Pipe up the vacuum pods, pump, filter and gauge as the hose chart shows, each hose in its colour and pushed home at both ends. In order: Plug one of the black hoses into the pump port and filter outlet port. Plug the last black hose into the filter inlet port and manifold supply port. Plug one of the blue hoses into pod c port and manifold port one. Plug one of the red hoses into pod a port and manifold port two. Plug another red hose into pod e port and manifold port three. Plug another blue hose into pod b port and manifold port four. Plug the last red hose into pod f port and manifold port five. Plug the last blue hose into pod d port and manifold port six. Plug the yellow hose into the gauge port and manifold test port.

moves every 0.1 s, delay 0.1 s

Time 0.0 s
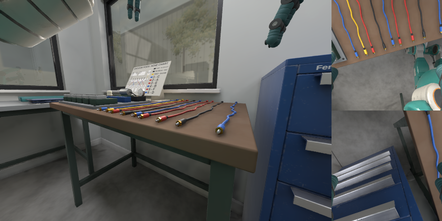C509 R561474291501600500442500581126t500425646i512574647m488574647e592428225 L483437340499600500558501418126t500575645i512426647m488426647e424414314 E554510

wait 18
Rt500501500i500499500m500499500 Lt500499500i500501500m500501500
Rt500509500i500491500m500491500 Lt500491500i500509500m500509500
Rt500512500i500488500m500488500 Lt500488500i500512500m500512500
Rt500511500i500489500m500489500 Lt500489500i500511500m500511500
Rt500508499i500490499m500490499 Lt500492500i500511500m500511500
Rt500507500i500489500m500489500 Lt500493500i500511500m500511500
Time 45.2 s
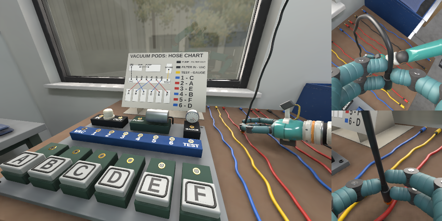C523 R572551342445530578583507556005t500486630i512505631m488510630e630487244 L558449315564575516538486409003t500512629i512494633m488491631e457436281 E500523

hold
hold
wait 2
R498479496t500505498i500496498m500497499 L478507503502503499500
R495457491500499500500t500509495i500493496m500494497e511472487 L457514507503506497500
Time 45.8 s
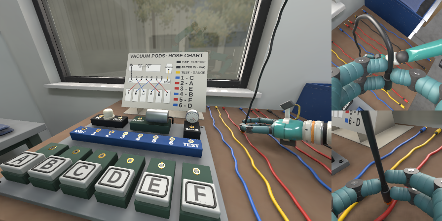C523 R572551342445530578583507556005t500486630i512505631m488510630e630487244 L558449315564575516538486409003t500512629i512494633m488491631e457436281 E500523

R488451491500498500500t500512493i500491495m500491496e510470487 L445517509502508496500
R481458493501497500500e506479491 L446518508502508496500t500490494i500510493m500509495
R473466495502496499500i500491495e501488499 L449519508503508496500t500489494
R465473497502494499500 L450518508502508497500t500489493i500511492m500510494
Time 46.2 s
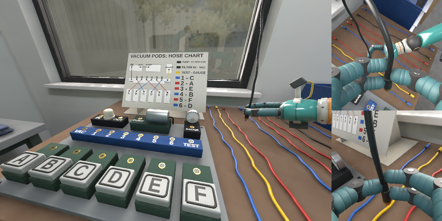C523 R568533338444530577582507557003t500487629i512505630m488509630e634477239 L538456318569571512528489405003t500512629i512494632m488491631e435446286 E500523

R456479499502493499500t500511493 L449517508502508497500
R449484501502492499500 L448518508502508497500t500490494i500510493m500509495
R446486502503491498500 L448518508502508496500t500492496i500508495m500507497
R447487502503491498500i500490495 L450517508503507496500
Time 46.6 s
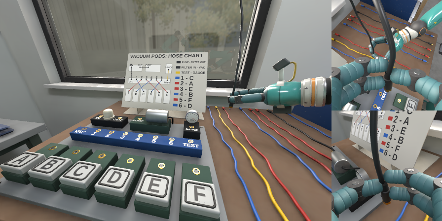C523 R549524338437529572576504565002t500487629i512505630m488509630e630473246 L516463321574567506516491402002t500512629i512495632m488491630e414458284 E500523

R448488503502492498500 L450519508503505497500
R447489503502493498500 L450520507502502498500
R448491504502495499500 L450520506502497498500
R447494505501496500500 L450521506502494499500
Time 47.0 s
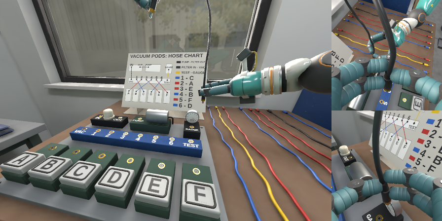C523 R526518339430528565568499574002t500487629i512504631m488509630e620468261 L494471324578563504509495401002t500512629i512495632m488491631e399468278 E500523

R448498507 L452522505502491499500
R448501509499501501500 L453524504502488499500
R447504511497503502500 L452524504502486499500
R447506512497504502500 L452524505502486500500e468503462
